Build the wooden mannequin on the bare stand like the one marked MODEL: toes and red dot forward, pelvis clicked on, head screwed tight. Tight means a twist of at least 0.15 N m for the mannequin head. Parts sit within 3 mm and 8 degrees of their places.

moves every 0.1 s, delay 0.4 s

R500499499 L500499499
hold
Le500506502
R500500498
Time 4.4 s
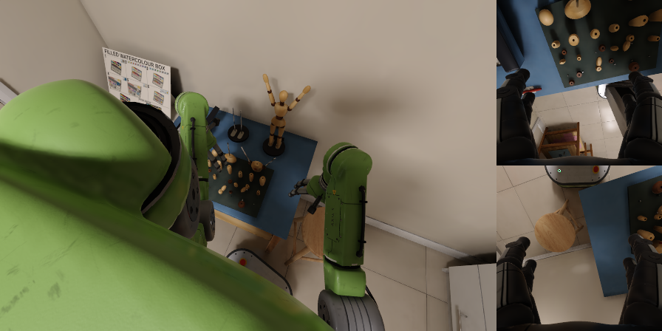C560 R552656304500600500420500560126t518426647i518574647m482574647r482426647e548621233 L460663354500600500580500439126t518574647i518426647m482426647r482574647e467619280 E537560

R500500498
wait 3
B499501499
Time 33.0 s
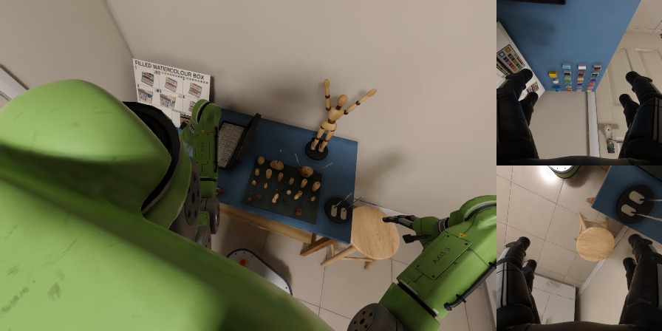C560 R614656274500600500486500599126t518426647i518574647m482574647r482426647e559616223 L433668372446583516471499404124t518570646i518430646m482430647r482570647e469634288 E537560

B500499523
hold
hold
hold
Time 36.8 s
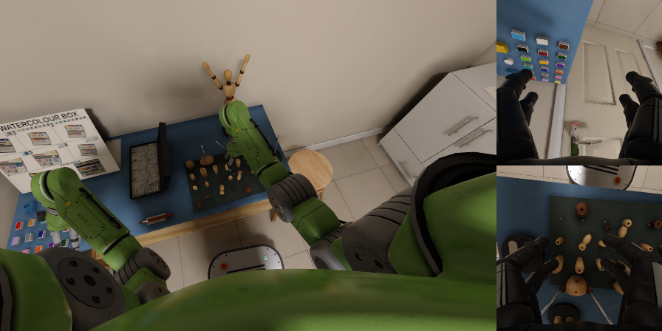C563 R493683346508598483409501459067t518454647i518538647m482538647r482462647e527618289 L352667278452583471551499414124t518570646i518430646m482430647r482570647e438634246 E490562

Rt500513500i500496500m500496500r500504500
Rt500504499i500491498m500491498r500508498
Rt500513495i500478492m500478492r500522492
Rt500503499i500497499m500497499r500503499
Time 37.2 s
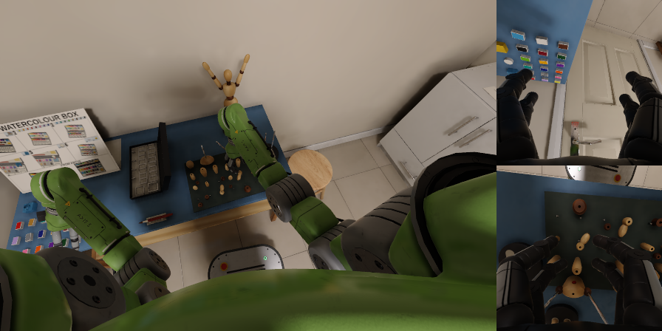C563 R492685347507598484409500460043t518467647i518526647m482526647r482474647e526619290 L352667278452583471552500414124t518570646i518430646m482430647r482570647e437634246 E490562

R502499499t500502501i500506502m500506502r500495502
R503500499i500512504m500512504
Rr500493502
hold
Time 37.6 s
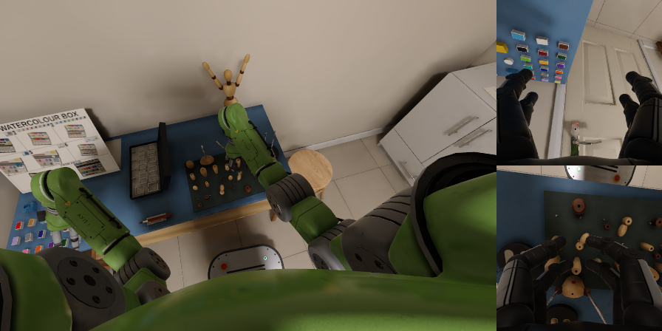C563 R492685347507598484409500459016t518480645i518512643m482512643r482488643e526619290 L352667278452583471552499414124t518570646i518430646m482430647r482570647e438634246 E490562

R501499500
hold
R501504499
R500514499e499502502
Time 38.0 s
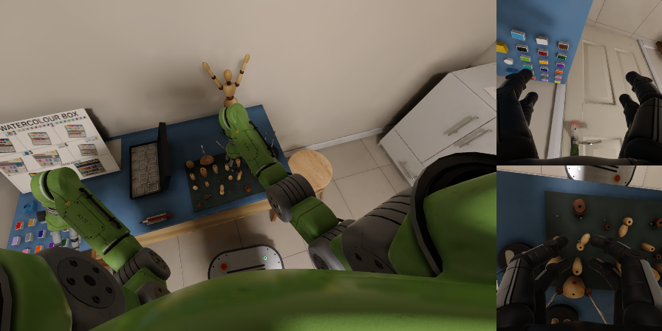C563 R492685347507598484409500459027t518478647i518521647m482521647r482479647e526619290 L352667278452583471552499414124t518570646i518430646m482430647r482570647e438634246 E490562

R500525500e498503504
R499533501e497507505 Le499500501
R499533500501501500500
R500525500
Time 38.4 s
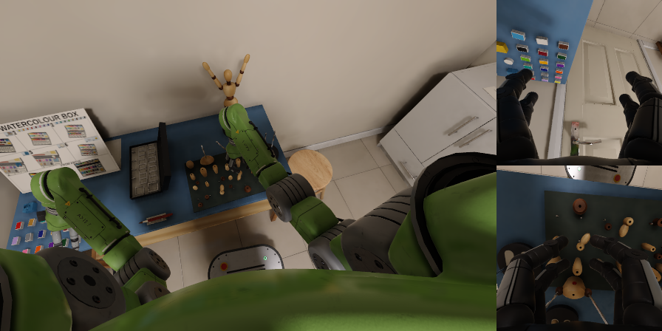C563 R492686347507598484409500460027t518478647i518522647m482522647r482478647e526619290 L352667278452583471552499414124t518570646i518430646m482430647r482570647e438634246 E490562

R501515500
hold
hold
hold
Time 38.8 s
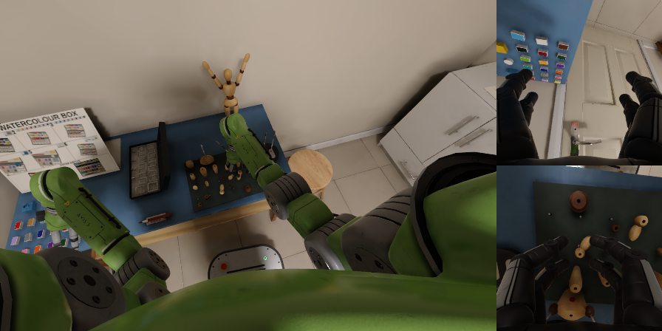C563 R491698347507598484408500460027t518478647i518522647m482522647r482478647e525621291 L352666278452583471552499414124t518570646i518430646m482430647r482570647e438633246 E490562

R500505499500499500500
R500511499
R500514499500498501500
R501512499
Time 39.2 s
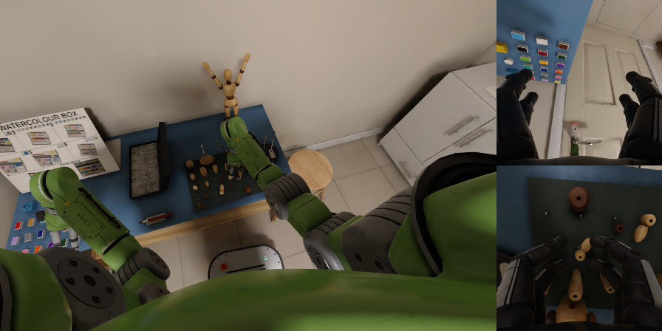C563 R492701347507598484408500460027t518478647i518522647m482522647r482478647e525622292 L352666278452583471552499414124t518570646i518430646m482430647r482570647e438633246 E490562

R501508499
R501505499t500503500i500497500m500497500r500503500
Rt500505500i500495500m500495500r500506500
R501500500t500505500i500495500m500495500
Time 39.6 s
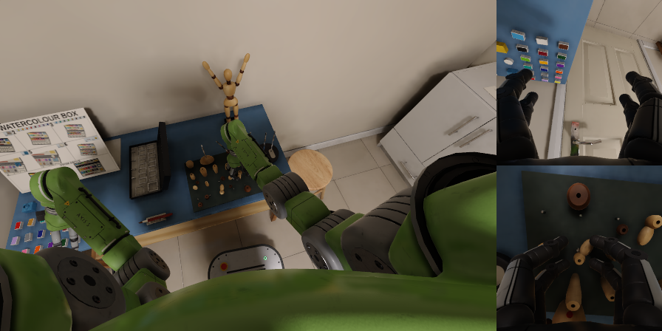C563 R491705347507598484409500458027t518478647i518522647m482522647r482478647e524623292 L352666278452583471552499414124t518570646i518430646m482430647r482570647e438633246 E490562

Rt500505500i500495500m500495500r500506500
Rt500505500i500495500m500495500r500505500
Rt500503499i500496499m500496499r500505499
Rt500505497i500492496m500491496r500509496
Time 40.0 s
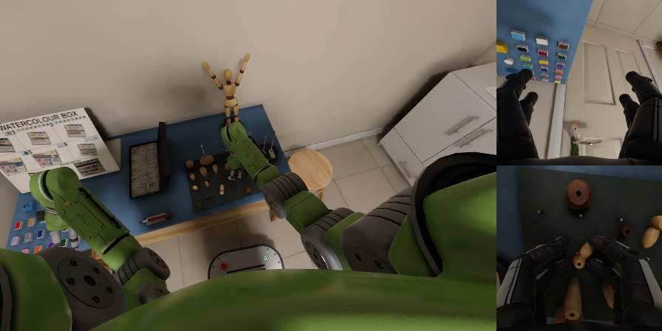C563 R491707347507599484409500458021t518482647i518519647m482519647r482481647e524624293 L352666278452583471552499414124t518570646i518430646m482430647r482570647e438633246 E490562

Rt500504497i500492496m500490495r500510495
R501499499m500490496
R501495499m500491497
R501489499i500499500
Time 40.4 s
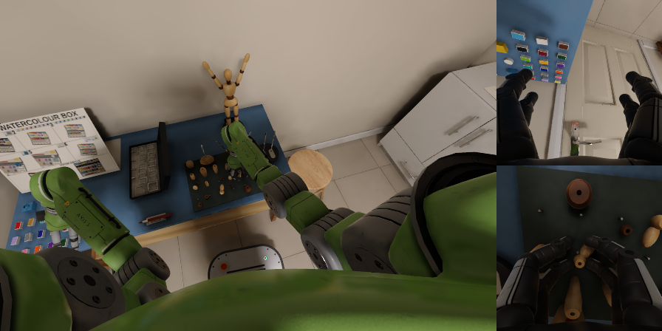C563 R491707347507599484409500458011t518487646i518514646m482516647r482485647e524624293 L352666278452583471552499414124t518570646i518430646m482430647r482570647e438633246 E490562

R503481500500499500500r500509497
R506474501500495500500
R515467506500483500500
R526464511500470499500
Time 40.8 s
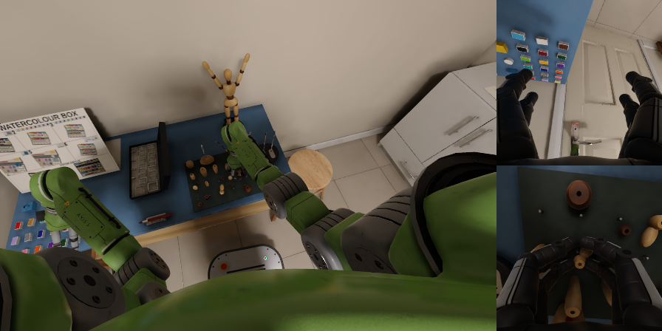C563 R491706347507599484409499458000t518490644i518507643m482515646r482485646e524624293 L352666278452583471552499414124t518570646i518430646m482430647r482570647e438633246 E490562

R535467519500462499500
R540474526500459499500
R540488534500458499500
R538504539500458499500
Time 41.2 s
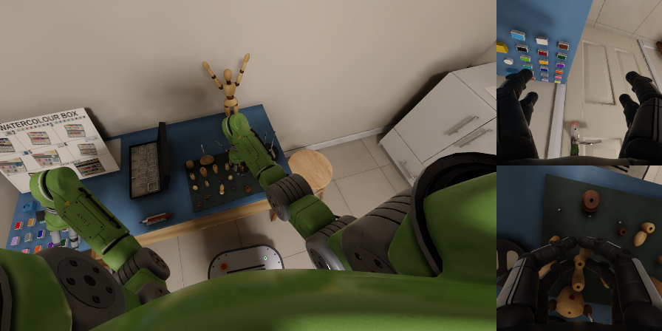C563 R495695349509599486417500444000t518491644i518507643m482516646r482485646e526622291 L352666278452583471552499414124t518570646i518430646m482430647r482570647e438633246 E490562

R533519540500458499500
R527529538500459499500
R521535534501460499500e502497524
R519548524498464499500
